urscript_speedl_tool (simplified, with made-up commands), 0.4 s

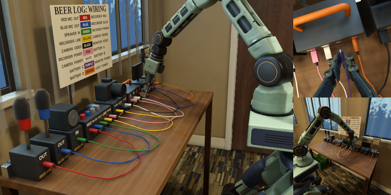R -22 414 1391, -32 94 13, 38 0 93, 11. Base. Camera 480, -1 30 95, 100 3 0

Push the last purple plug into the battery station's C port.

speedl(in_tool([0.013, 0.007, 0.005, 0.00, 0.00, 0.00]), a=5)
rq_move(255)
set_base([0.000, 0.000, 0.000])
